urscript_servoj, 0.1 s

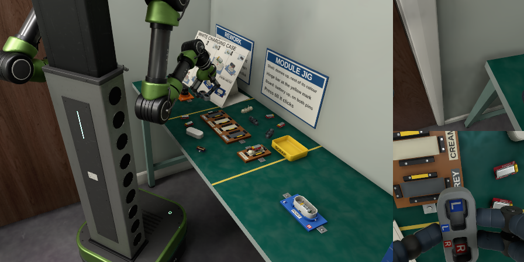R joints -3 -27 140 -23 -85 -142, 320 -246 912, -4 4 -100, -78 62 6, 26, tips 0 -21 128, 12 22 130, -12 22 130. L joints 1 -59 141 30 -21 81, 304 268 948, 67 47 -57, 58 -82 0, 126, tips 0 75 145, 12 -74 147, -12 -74 147. Torso joints 645. Base. Camera -815 -770 1551, 75 37 -55, 45 -89 1
servoj([-0.0494, -0.4628, 2.4519, -0.4022, -1.4847, -2.4859]) # right
rq_move(203) # right
set_thumb([0.000, -0.021, 0.128]) # right
set_index([0.012, 0.022, 0.130]) # right
set_middle([-0.012, 0.022, 0.130]) # right
servoj([0.0169, -1.0227, 2.4599, 0.5187, -0.3738, 1.4186]) # left
rq_move(0) # left
set_thumb([0.000, 0.075, 0.145]) # left
set_index([0.012, -0.074, 0.147]) # left
set_middle([-0.012, -0.074, 0.147]) # left
set_torso([0.645])
set_base([0.000, 0.000, 0.0000])

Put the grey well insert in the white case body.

servoj([0.1489, -0.4310, 2.4170, -0.5378, -1.5917, -2.3489]) # right
rq_move(232) # right
set_thumb([0.000, -0.014, 0.125]) # right
set_index([0.012, 0.015, 0.128]) # right
set_middle([-0.012, 0.015, 0.128]) # right
servoj([0.0162, -1.0228, 2.4599, 0.5169, -0.3734, 1.4204]) # left
set_base([0.000, 0.000, -0.0001])
